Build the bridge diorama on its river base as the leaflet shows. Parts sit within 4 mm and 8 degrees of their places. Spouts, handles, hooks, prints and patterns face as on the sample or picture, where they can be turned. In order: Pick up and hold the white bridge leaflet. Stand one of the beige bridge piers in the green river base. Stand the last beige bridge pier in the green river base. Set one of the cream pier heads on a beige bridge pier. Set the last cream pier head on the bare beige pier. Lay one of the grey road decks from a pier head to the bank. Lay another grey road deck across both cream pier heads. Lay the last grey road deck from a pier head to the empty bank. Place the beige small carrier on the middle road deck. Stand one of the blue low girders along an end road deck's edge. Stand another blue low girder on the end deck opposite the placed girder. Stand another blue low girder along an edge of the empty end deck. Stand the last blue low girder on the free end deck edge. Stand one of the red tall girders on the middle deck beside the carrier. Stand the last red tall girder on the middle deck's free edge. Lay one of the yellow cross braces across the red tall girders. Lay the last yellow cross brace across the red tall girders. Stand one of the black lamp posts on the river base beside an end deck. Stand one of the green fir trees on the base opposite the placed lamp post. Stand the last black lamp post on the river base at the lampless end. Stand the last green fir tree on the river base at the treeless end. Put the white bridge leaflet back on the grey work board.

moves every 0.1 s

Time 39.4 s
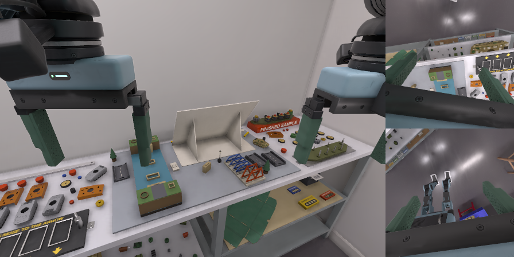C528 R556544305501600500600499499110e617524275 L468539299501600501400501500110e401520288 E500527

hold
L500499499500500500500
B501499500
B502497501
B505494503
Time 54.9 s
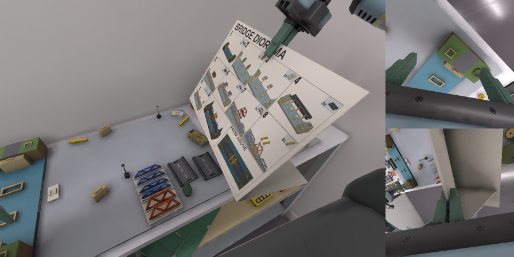C543 R551544357451587488584550520003e614531305 L396600278500600500440500420110e359544211 E481543

E601510
E614512
E609511
E584509
E550505
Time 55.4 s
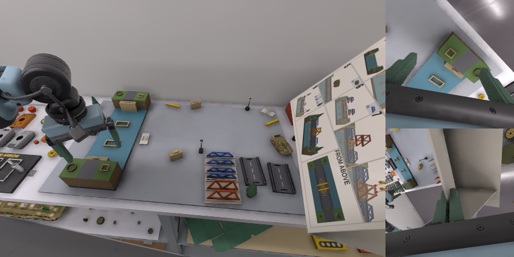C546 R610543313452587515583550474003e637530235 L436599325500600500407500462110e370543286 E512546

hold
hold
hold
hold
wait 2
L506502502500500500494
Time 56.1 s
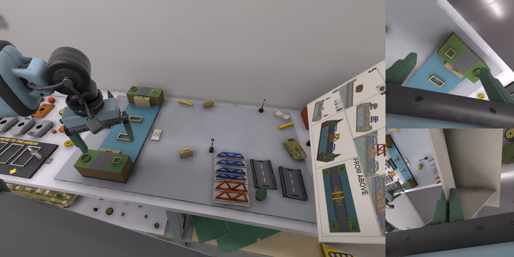C546 R614543307453587517581550470003e637530229 L441598328500600500406500467110e373543293 E515546

L514505504
L526509508500500500494
L536513511
L543515513500500500494
L545516514
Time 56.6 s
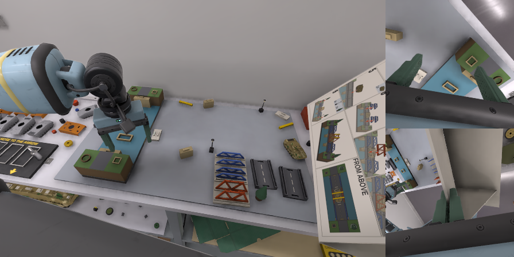C546 R614543307453587517581550470003e637530229 L456604333500600500406500467092e385544305 E515546

L546516514500500500494
L546516514e543504525
L546516514501500500494e545504522
L545517514e543507518
L541519512501500499494
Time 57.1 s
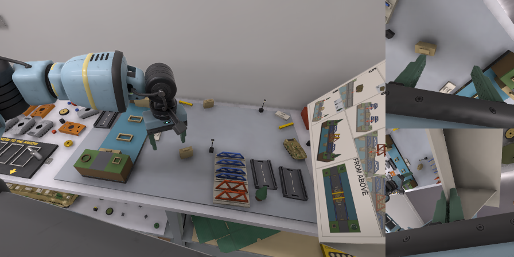C546 R614543307453587517581550470003e637530229 L482613340499600500406499467080e410547318 E515546

L535520511
L524518508500500500494
L512514504500500500500
L504508501501500499494
hold
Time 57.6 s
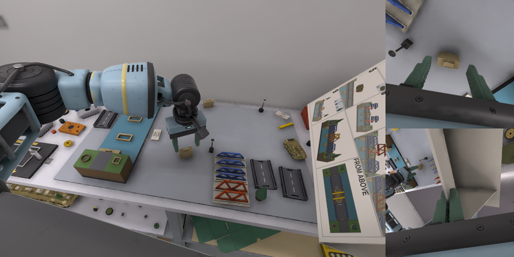C546 R614543307453587517581550470003e637530228 L493622344500600500406500467062e422552321 E515546

L499500500500500500500
hold
hold
L499503502
L498508505
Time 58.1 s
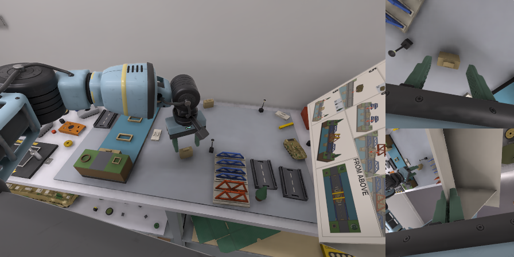C546 R614543307453587517581550470003e637530229 L493622344500600500406500467062e422552321 E515546

L497514507
L498518507
L499519505
L500518502
L500513500
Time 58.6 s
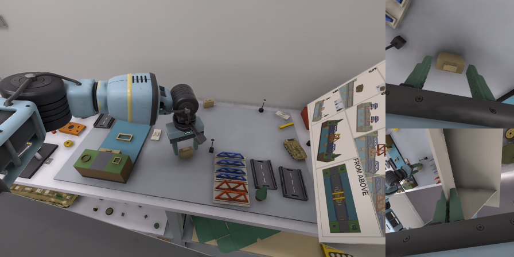C546 R614543307453587517581550470003e637530228 L492631347500600500406500467062e423557321 E515546

L500509499
L500505500
hold
L500500500
L500500500500500500494
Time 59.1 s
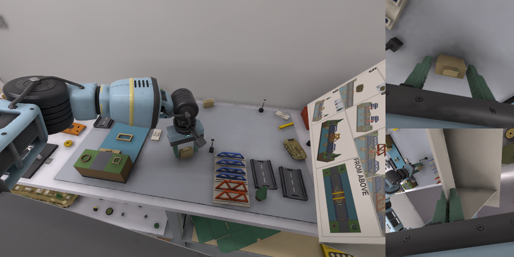C546 R614543307453587517581550470003e637530228 L492634347500600500406500467062e423559321 E515546

hold
L500500500500500500494
hold
L500500500500500500494
hold
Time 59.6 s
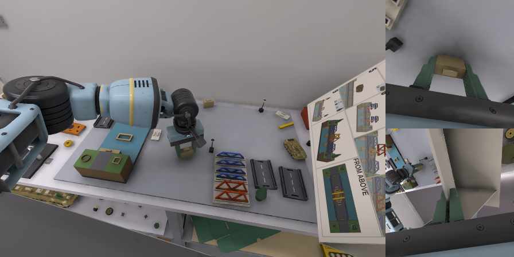C546 R614543307453587517581550470003e637530229 L492634347500600500406500467046e423559321 E515546

L500500500500500500494
hold
L500500500500500500494
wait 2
L500494500
L498488500
L491485502500502500500
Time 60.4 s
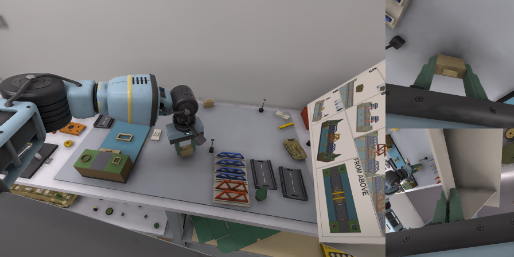C546 R614543307453587517581550470003e637530228 L491631347500600500405500467045e423557321 E515546

L481487505500505500500
L468489510500508500500
L458491513500510500500
L452493514500511500500e465491489
L451494514500512500500e466492487
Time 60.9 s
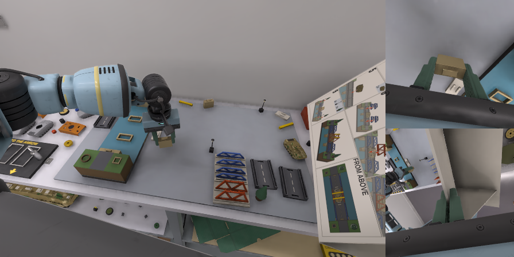C546 R614543307453587517581550470003e637530229 L471626353500600500401500484045e408553318 E515546

L451495515500512500500e468494486
L450496515500511500500
L450496516500511500500
L451496515500512500500
L454499514500511500500
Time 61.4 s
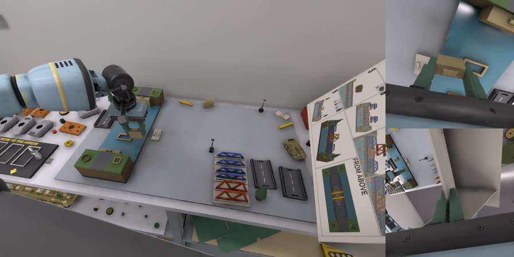C546 R614543307453587517581550470003e637530229 L443623362500600500400500507045e392552310 E515546

L458502513500510500500
L470506509500507501500
L483507505501504501500
L494505503
hold
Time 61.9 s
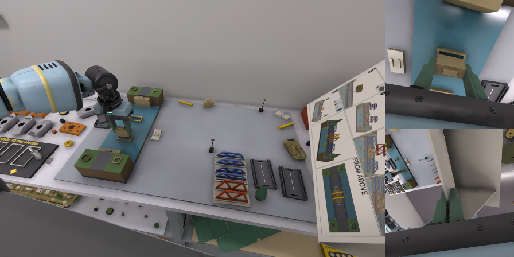C546 R614543307453587517581550470003e637530229 L432626365500600500401500516045e387553306 E515546

hold
L500500499
hold
L499504500499501500500
L498508499498501501500
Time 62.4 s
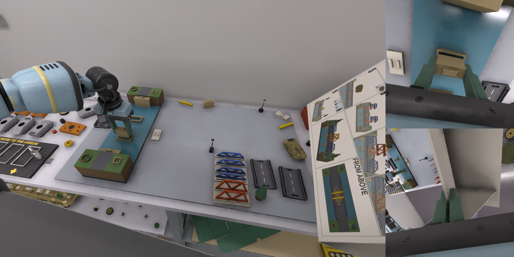C546 R614543307453587517581550470003e637530229 L431627365499600499401500517045e387553306 E515546

L499511499
L500511500
L500512499
L500511499
L500508499
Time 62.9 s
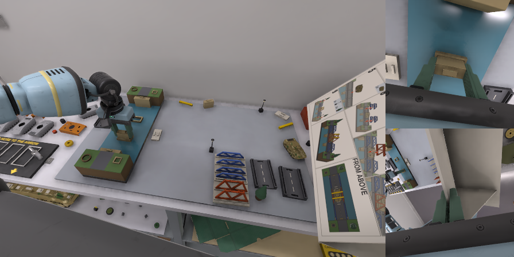C546 R614543307453587517581550470003e637530229 L431631365498600499401498516045e388555307 E515546

hold
hold
hold
L500504499
L500501499499501500511
hold
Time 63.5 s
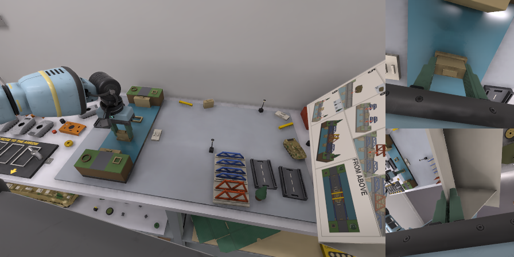C546 R614544307453587517581550470003e637530229 L431631365498600499401498517050e388555307 E515546

L500500499
hold
L500498500
L500492501e499493500
L500484501
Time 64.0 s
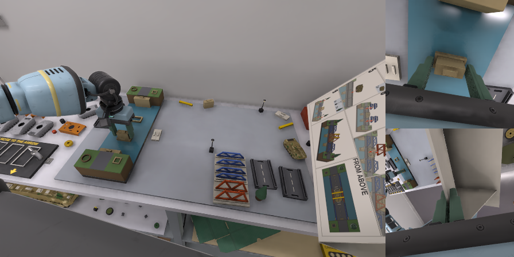C546 R614543307453587517581550470003e637530229 L431630365498600499402499517056e388553307 E515546

L499477500500499500500
L499475502500498500500
L497480509502495499500
L494487516505491499504
L491491523507487499500
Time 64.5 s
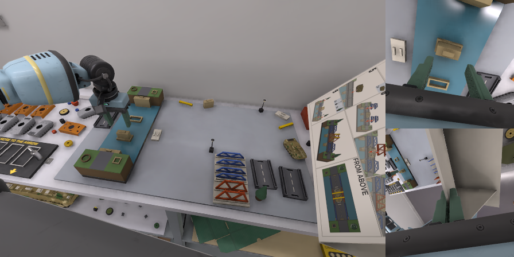C546 R614543307453587517581550470003e637530229 L430619368499600502400499509060e386549306 E515546

L490493528508485500500
L489495529508484500500
L489496529508483500500
L489496529509483501500
L489496529509484502500
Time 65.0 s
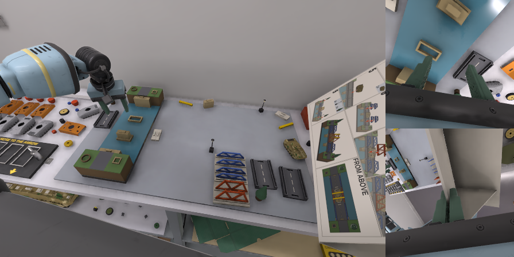C546 R614543307453587517581550470003e637530229 L424616384496598517402500478060e390549308 E515546

L488496527508484502500
L489496525507485502500
L492497519506489502500
L495498512504494502500
L497499505502497501500
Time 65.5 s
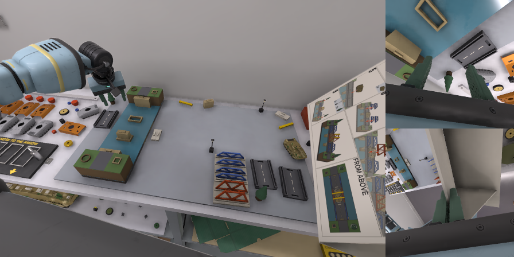C546 R614543307453587517581550470003e637530229 L419614396487596527410500456060e395549312 E515546

hold
hold
hold
B500499496
B502494485
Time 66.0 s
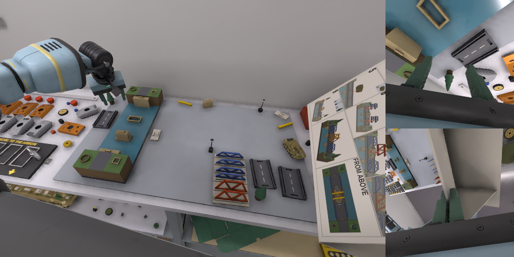C546 R614543307453587517581550470003e637530229 L418614396487595527411500455060e395549311 E515546

B504487469
B505481454
B506477442
B506475435
B506474433
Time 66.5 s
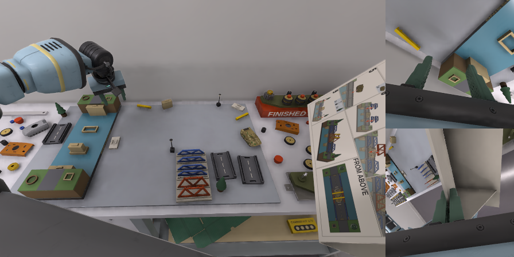C546 R614543307453587517581550470003e635530232 L418614396487595527411500455060e391549309 E515546

B506474435
B506477442
B505481452
B504487466
L498501500500500500500 B502493481
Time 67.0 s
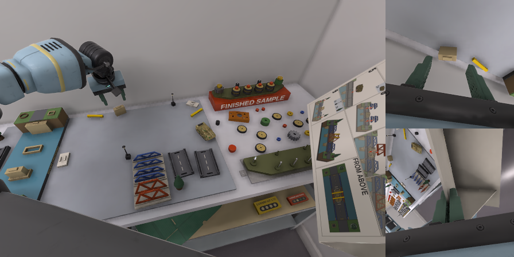C546 R614543307453586517581550470003e636530230 L418613396486595527411500455060e393549311 E515546

hold
L498501500
hold
hold
hold
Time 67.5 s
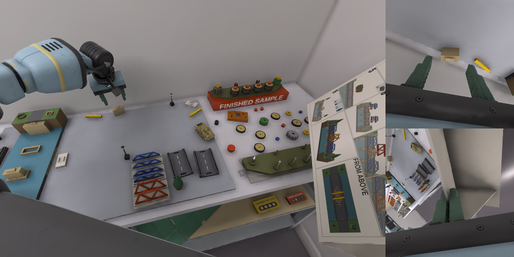C546 R614543307453587517581550470003e637530229 L418614396486595527411500455060e396549312 E515546

hold
hold
hold
E508500
E530500
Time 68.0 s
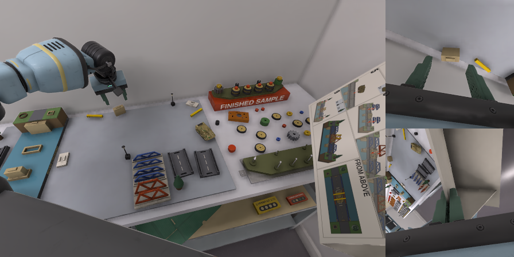C546 R615543305453587518581550468003e637530226 L422614397487595527410500457060e397549314 E516546

E555500
E569500
E560500
hold
hold
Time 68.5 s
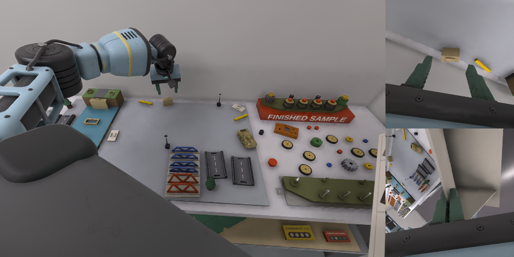C546 R632543269460587531568550447003e630530188 L472614413495595530401500484060e425549339 E532546

hold
hold
hold
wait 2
L500501503501498500500
L499503507502496500500
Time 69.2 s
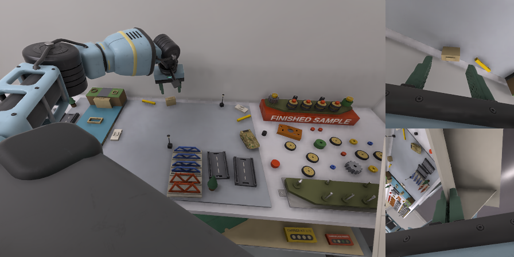C546 R632543268461587531568550446003e630530186 L474614414495595531401500483060e426550340 E533546

L498506512503494501500
L497508517505491501500
L497511519506489501500
L497513519505490502500
L498512513504493501500
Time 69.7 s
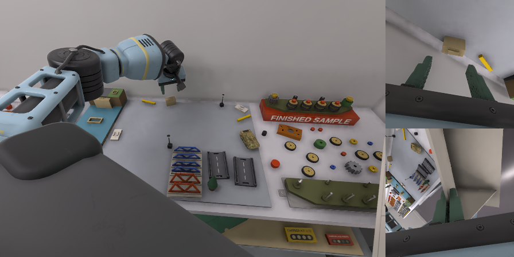C546 R632543268461587531568550446003e630530186 L472620423487592537406500467060e435553341 E533546

L500509507502496500500
L499505503501498500500
hold
hold
L500500500
L500501500
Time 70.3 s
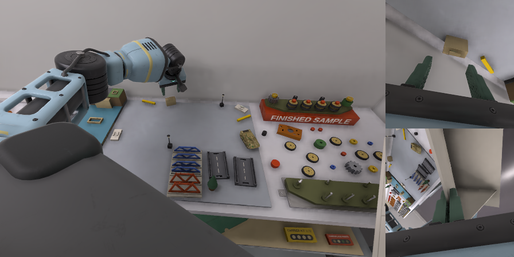C546 R632543268461587531568550446003e630530186 L472622424486591538407500464060e438555341 E533546

L498507500500501500500
L496513499
L495519500500501500500
L497523500
L499520500
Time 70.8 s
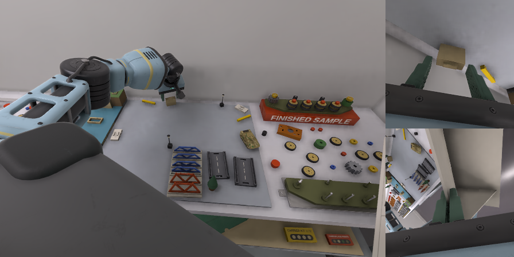C546 R632543268461587531568550446003e630530186 L470631424486591538406500466060e438559341 E533546

L500513500
L500506500
hold
hold
L500500500500500500494
hold
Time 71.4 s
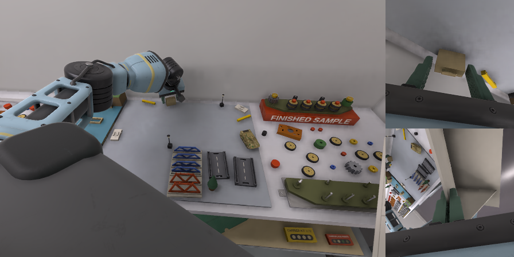C546 R632543268461587531568550446003e630530186 L470633424486591538406500466054e439561340 E533546

hold
L500500500500500500494
hold
L500500500500500500494
hold
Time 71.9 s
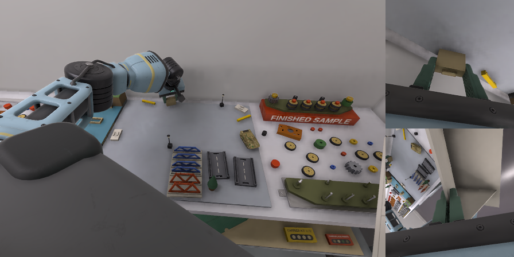C546 R632543268461587531568550446003e630530186 L470633424486591538406500466046e439561340 E533546

L500500499500500500494
hold
hold
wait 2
L499494500
L498488500
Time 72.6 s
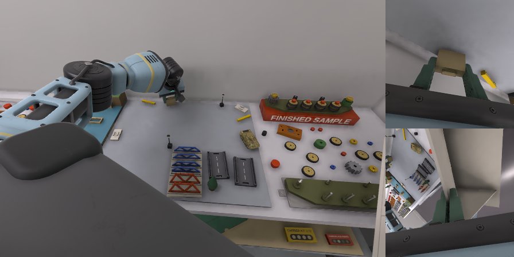C546 R632543268461587531568550446003e630530186 L470632423486591538406500466046e438560340 E533546

L492486497500501500500
L484488493500503500500
L470491487500505500500
L460492483500506500500
L454494481500507500500
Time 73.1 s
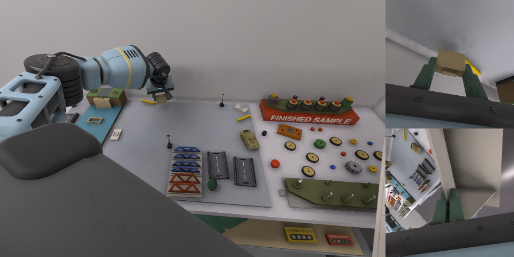C546 R632543268461587531568550446003e630530186 L458626418488591540404500472046e420555338 E533546

L454496480499508500500
L454497480499507500500
L454497480500507500500
L454497480500508500500
L453497480499508500500
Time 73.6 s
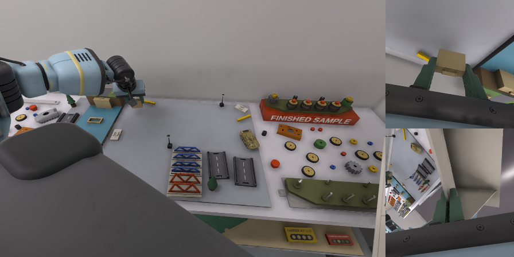C546 R632543268461587531568550446003e630530186 L432624407494591541401500487046e393552325 E533546

L454497480500507500500
L454497480500507500500
L454497481500507500500
L454498481500507500500
L456500481500507500500
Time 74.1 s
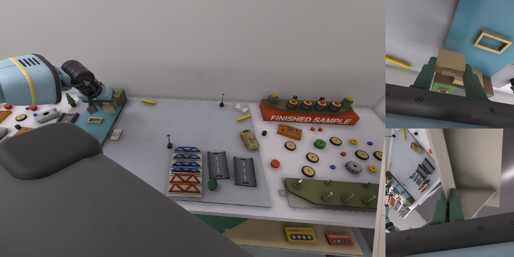C546 R632543268461587531568550446003e630530186 L407622396500591541400499501046e376549308 E533546

L461503483500506500500
L472506489500504500500
L484508494500502500500e494502492
L494506498
hold
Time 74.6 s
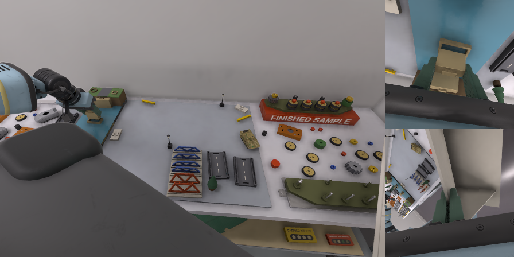C546 R632543268461587531568550446003e630530186 L393625390503591541400500508046e370548299 E533546

hold
hold
L498503498499501500500
L497507497498502500500
L498510498
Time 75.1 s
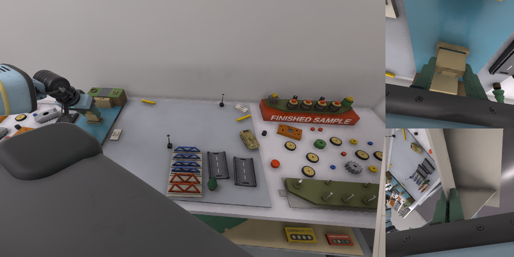C546 R632543268461587531568550446003e630530186 L393627390503592539400500509046e370548300 E533546

L499510499
L499511499
L499512499
L499510499
hold
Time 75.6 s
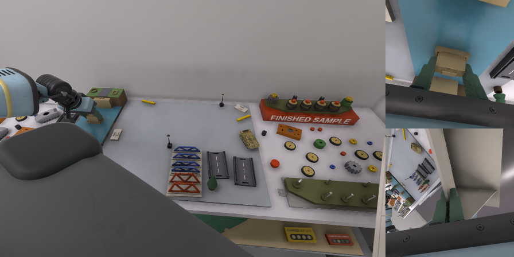C546 R632543268461587531568550446003e630530187 L393629390504591540400500509046e371549301 E533546

hold
hold
L499505499
L499502499498500500511
L499501499
L501499501500500500500
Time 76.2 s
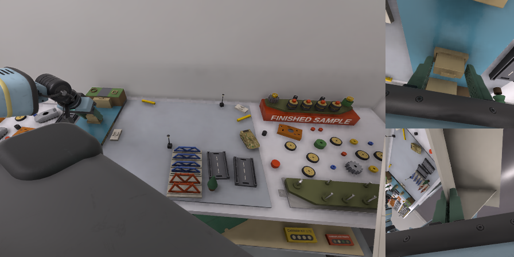C546 R632543268461587531568550446003e630530186 L392630389503592539400500509057e371548300 E533546

hold
L500498500
L500494500
L500488500
L500480500
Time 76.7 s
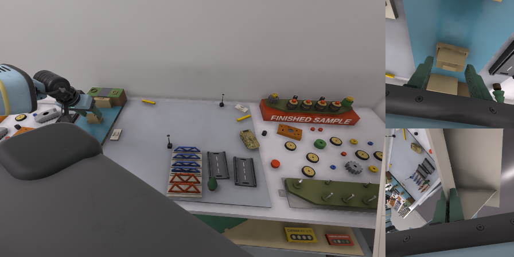C546 R632543268461587531568550446003e630530186 L393625389503592539400500509057e371548300 E533546

L501476499
L505482496497499500500
L512490491494499500494
L523498484490499501500
L531504478487498501494
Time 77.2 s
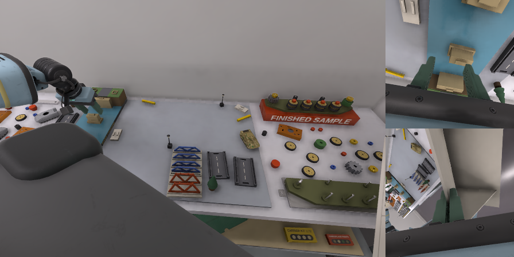C546 R632543268461587531568550446003e630530186 L400619384502596529400500507045e370547299 E533546

L536509475485498501500
L537511474484498501496
L535514475484498501500
L530516478486498501500
L519516486491498500500
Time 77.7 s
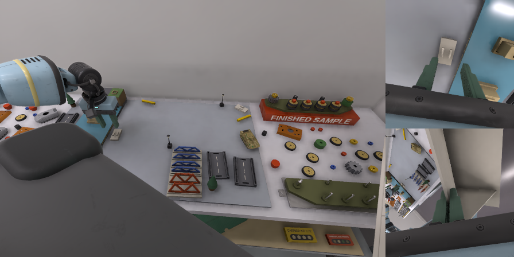C546 R632543268461587531568550446003e630530186 L419626371500600502400500503041e377549309 E533546

L509513493496499500500
hold
L500502500
hold
hold
L500504500
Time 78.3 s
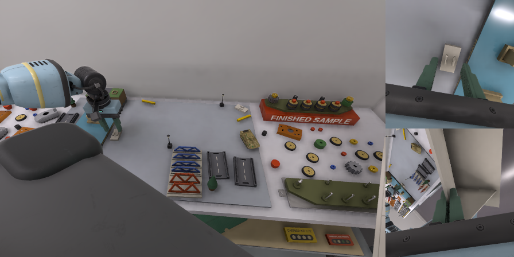C546 R632543268461587531568550446003e630530186 L420629371500600500400500502041e378550311 E533546

L500509501
L500515501500500499500
L500517501
L499514501
L500510500
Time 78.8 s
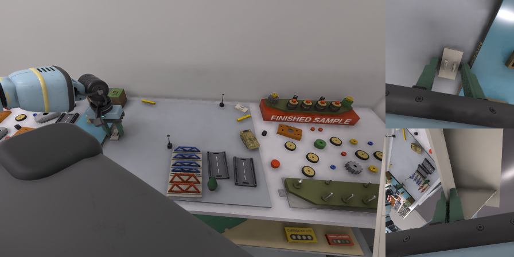C546 R632543268461587531568550446003e630530186 L420636371501600500400501503041e380551313 E533546

hold
L500501500
hold
L500500500500500500494
hold
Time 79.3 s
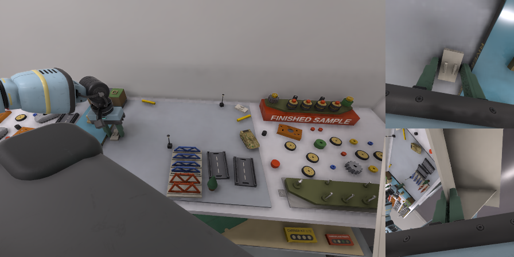C546 R632543268461587531568550446003e630530186 L420637371501600500400501503035e380552313 E533546

L500500500500500500494
hold
L500500500500500500494
hold
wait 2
L500492500
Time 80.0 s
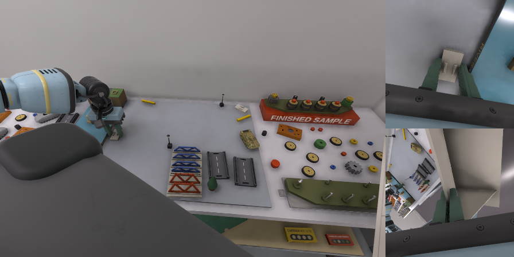C546 R632543268461587531568550446003e630530186 L420637371500600500400500503030e380552313 E533546

L499483500500499500500
L498478501500497500500
L496477502499494500500
L493481505499489500500
L490486507500484500500
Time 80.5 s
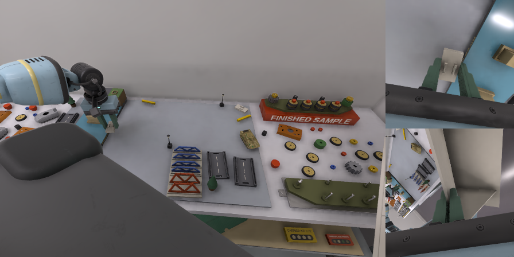C546 R632543268461587531568550446003e630530186 L417626373501600500401501489030e378550311 E533546

L489491508500482500500
L488494508500482501500
L488496508500481501500
L489497508500481500500
L488497508500481500500
